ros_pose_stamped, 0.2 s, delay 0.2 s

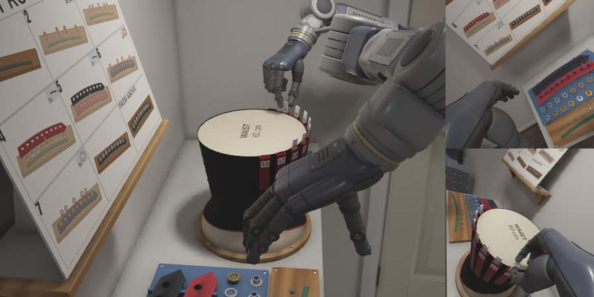R 475 -241 271, 1 27 -96, 68 71 21, 6, tips 15 32 124, 15 62 126, 6 44 73, -10 40 65, -21 40 59. L 430 392 363, 0 0 -100, -100 0 0, 96, tips 15 12 123, 21 -106 124, 4 -106 125, -13 -107 122, -28 -104 102. Base. Camera 445 861 728, 14 -87 -46, -99 -14 -5
right_pose: {position: {x: 0.4754, y: -0.2411, z: 0.2711}, orientation: {x: -0.361, y: -0.922, z: -0.129, w: 0.043}}
right_gripper: {position: 0.0064}
right_thumb: {thumb_x: 0.0147, thumb_y: 0.0319, thumb_z: 0.1242}
right_index: {index_x: 0.0153, index_y: 0.0624, index_z: 0.1258}
right_middle: {middle_x: 0.0062, middle_y: 0.0441, middle_z: 0.0732}
right_ring: {ring_x: -0.0102, ring_y: 0.0404, ring_z: 0.0655}
right_little: {little_x: -0.0215, little_y: 0.0396, little_z: 0.0590}
left_pose: {position: {x: 0.4301, y: 0.3924, z: 0.3628}, orientation: {x: 0.707, y: -0.707, z: -0.001, w: 0.000}}
left_gripper: {position: 0.0960}
left_thumb: {thumb_x: 0.0150, thumb_y: 0.0120, thumb_z: 0.1231}
left_index: {index_x: 0.0211, index_y: -0.1057, index_z: 0.1242}
left_middle: {middle_x: 0.0040, middle_y: -0.1062, middle_z: 0.1253}
left_ring: {ring_x: -0.0126, ring_y: -0.1069, ring_z: 0.1215}
left_little: {little_x: -0.0282, little_y: -0.1044, little_z: 0.1022}
base: {forward: 0.0000, left: 0.0000, turn_left: 0.000}

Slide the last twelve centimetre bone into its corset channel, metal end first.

right_pose: {position: {x: 0.5059, y: -0.2848, z: 0.2764}, orientation: {x: -0.473, y: -0.874, z: -0.109, w: 0.016}}
right_gripper: {position: 0.0057}
right_thumb: {thumb_x: 0.0146, thumb_y: 0.0320, thumb_z: 0.1242}
right_index: {index_x: 0.0152, index_y: 0.0623, index_z: 0.1258}
right_middle: {middle_x: 0.0062, middle_y: 0.0431, middle_z: 0.0740}
right_ring: {ring_x: -0.0102, ring_y: 0.0406, ring_z: 0.0663}
right_little: {little_x: -0.0215, little_y: 0.0388, little_z: 0.0595}
left_pose: {position: {x: 0.4301, y: 0.3925, z: 0.3628}, orientation: {x: 0.707, y: -0.707, z: -0.002, w: 0.000}}
